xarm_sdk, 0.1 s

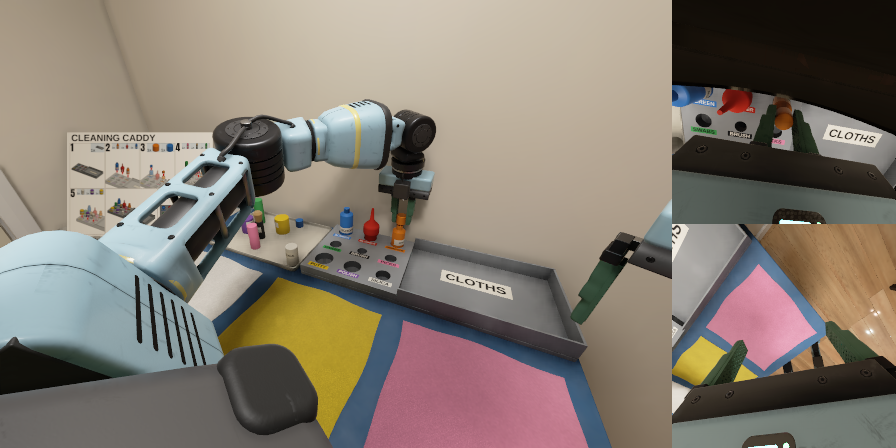R 498 19 203, 0 0 -100, 0 -100 0, 110. L 639 435 106, 11 5 -99, 49 -87 1, 23. Base. Head 55 30. Camera 190 74 407, 50 71 -50, 82 -57 0
right.set_servo_cartesian([498.3, 19.1, 203.3, -180.0, 0.0, 0.0])
right.set_gripper_position(850)
left.set_servo_cartesian([638.6, 435.0, 106.1, 179.6, -7.1, 29.2])
left.set_gripper_position(176)
base.move(0.0, 0.0, 0.0)
head.move(55.0, 29.9)

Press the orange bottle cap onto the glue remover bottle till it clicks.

right.set_servo_cartesian([498.2, 19.0, 203.4, -180.0, -0.1, 0.0])
left.set_servo_cartesian([637.8, 435.6, 103.7, 179.6, -7.2, 29.2])
left.set_gripper_position(123)
